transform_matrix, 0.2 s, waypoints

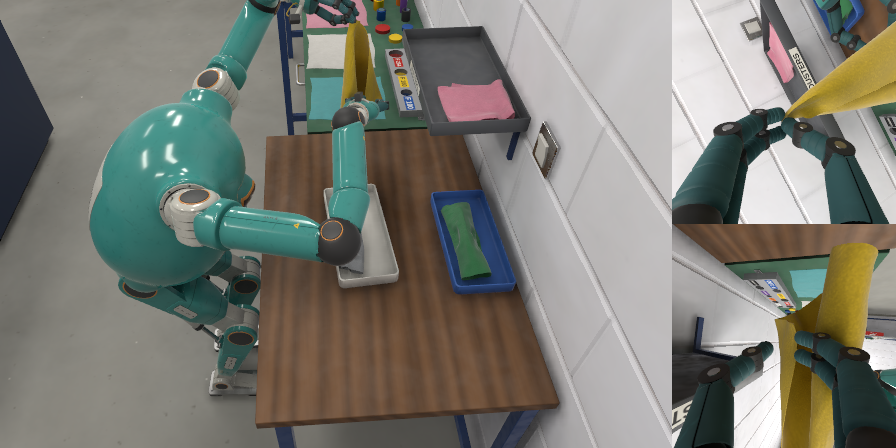R 499 125 240, 31 87 -39, -95 27 -17, 23, tips 0 -21 146, 12 20 146, -12 19 146. L 453 176 449, 89 -34 -31, -11 50 -86, 0, tips 0 6 144, 12 -7 146, -12 -4 145. Base. Camera 344 -1033 1045, 4 68 -74, 100 -6 -1
right matrix: 0.046 -0.948 0.314 0.499 -0.422 0.266 0.867 0.125 -0.905 -0.173 -0.388 0.240; gripper: 0.023; thumb: 0.000 -0.021 0.146; index: 0.012 0.020 0.146; middle: -0.012 0.019 0.146
left matrix: -0.442 -0.106 0.891 0.453 -0.798 0.501 -0.336 0.176 -0.410 -0.859 -0.306 0.449; gripper: 0.000; thumb: 0.000 0.006 0.144; index: 0.012 -0.007 0.146; middle: -0.012 -0.004 0.145
base: 0.000 0.000 0.000

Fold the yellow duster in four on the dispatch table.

right matrix: 0.046 -0.948 0.314 0.501 -0.421 0.267 0.867 0.134 -0.906 -0.172 -0.387 0.236
left matrix: -0.442 -0.106 0.891 0.453 -0.798 0.500 -0.336 0.177 -0.410 -0.859 -0.306 0.449; thumb: 0.000 0.002 0.142; index: 0.012 -0.003 0.144; middle: -0.012 -0.002 0.144
